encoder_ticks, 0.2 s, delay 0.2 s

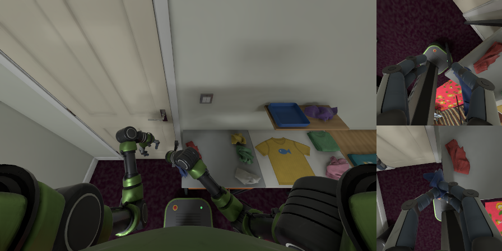R joints -46 -8 125 13 -73 131, 380 71 1078, 38 0 -93, -3 -100 -1, 0, tips 0 -5 145, 12 7 146, -12 7 147. L joints 13 -4 118 37 -99 125, 436 236 1047, -9 -1 -100, 57 -82 -4, 49, tips 0 34 145, 12 -32 146, -12 -32 146. Torso joints 802. Base. Head 0 55. Camera 105 1 1798, 57 0 -82, 0 -100 0
1523,1952,3465,2201,1220,3538,0,0,-5,145,12,7,146,-12,7,147,2194,2007,3387,2466,918,3469,49,0,34,145,12,-32,146,-12,-32,146,802,0,0,2048,2047,2673

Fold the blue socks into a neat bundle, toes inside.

1516,1958,3451,2202,1226,3539,0,0,26,125,12,-16,134,-12,-19,132,2194,2007,3387,2466,917,3469,48,0,33,145,12,-32,146,-12,-32,146,802,0,0,2048,2047,2673
